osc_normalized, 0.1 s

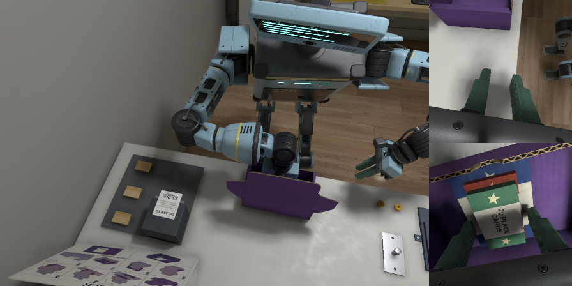R 479 -73 867, 17 -1 -99, 14 99 1, 68. L 444 182 949, 2 -54 -84, -96 23 -17, 26. Base. Camera 924 -173 1812, -54 -12 -83, -11 99 -7

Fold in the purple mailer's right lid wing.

[0.000, 0.000, 0.022, 0.000, 0.000, 0.000, -0.23, 0.000, 0.000, 0.000, 0.000, 0.000, 0.000, 0.52, 0.000, 0.000, 0.000]
